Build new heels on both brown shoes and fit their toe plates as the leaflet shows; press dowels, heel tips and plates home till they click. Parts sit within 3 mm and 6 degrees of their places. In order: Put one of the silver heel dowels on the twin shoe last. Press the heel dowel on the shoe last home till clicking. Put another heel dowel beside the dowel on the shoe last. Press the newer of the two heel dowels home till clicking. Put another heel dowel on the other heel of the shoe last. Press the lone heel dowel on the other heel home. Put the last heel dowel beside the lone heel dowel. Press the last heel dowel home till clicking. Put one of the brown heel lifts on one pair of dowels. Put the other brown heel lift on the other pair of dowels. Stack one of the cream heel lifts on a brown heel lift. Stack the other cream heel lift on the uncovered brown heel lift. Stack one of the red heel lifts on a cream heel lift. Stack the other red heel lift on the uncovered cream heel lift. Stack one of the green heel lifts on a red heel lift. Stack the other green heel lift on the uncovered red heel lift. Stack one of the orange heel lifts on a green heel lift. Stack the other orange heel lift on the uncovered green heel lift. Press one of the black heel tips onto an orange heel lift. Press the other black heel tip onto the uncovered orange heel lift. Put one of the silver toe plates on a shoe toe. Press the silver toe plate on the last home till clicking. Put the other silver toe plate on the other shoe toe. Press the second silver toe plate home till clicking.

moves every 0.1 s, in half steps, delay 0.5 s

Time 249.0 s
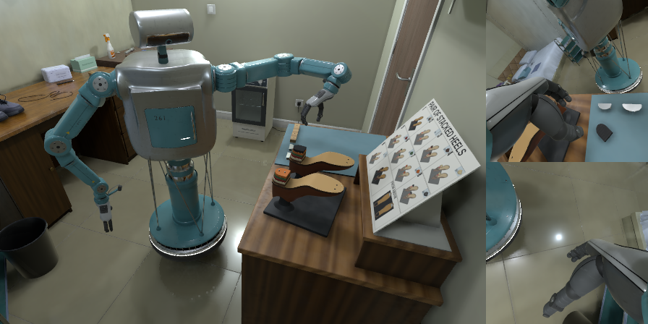C534 R332767511477586546520550416096t515488623i521606624m504606625e316645498 L579633527500600500590500543055t515489624i524419625m506418625e551588580

B510489536
B514486547
B517484556
B519482564
B520480570
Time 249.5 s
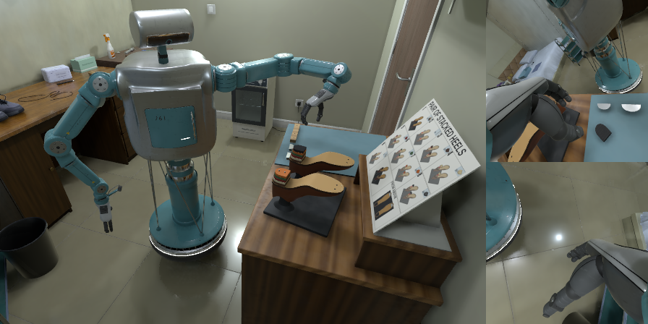C534 R332766510476586546521550416096t515488623i521606624m504606625e316645496 L579634528499600500590500544055t515489624i524419625m506418625e550588581

B522478574
B523478576
B523478576
B522479574
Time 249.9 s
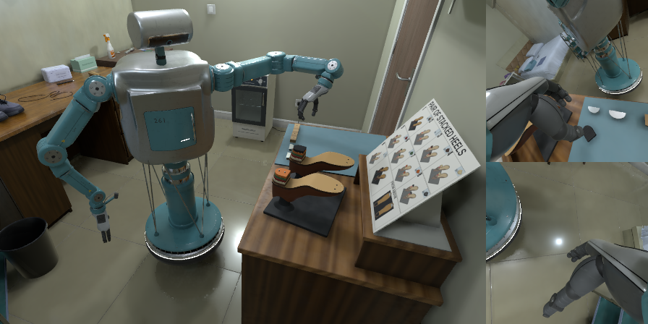C534 R335766491471586542532550420096t515488623i521606624m504606625e321645475 L577633543499600500583500556055t515489624i524419625m506418625e541588591

B521481570
B519482564
B516484556
B513487546
